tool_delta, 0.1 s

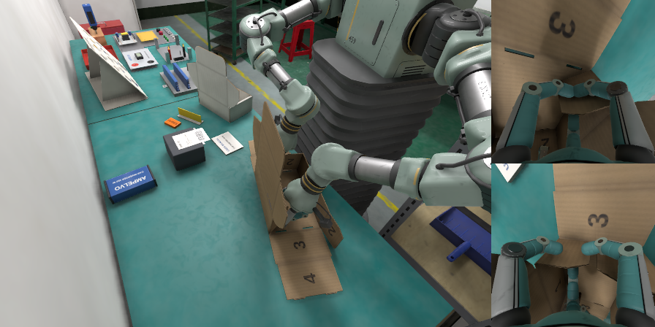R 96 606 585, -31 95 -4, 88 27 -38, 32, tips 0 -25 132, 20 11 133, -20 12 132. L 122 619 376, -34 94 -5, -43 -20 -88, 1, tips 0 7 130, 5 -3 130, -11 -5 133. Base. Camera 655, 2 72 69, 100 -3 0

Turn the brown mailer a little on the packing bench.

R501498500500500500499t500501500i500500500m500500500 L502499505501501500501t500488492i485508487m521511484 B500500500
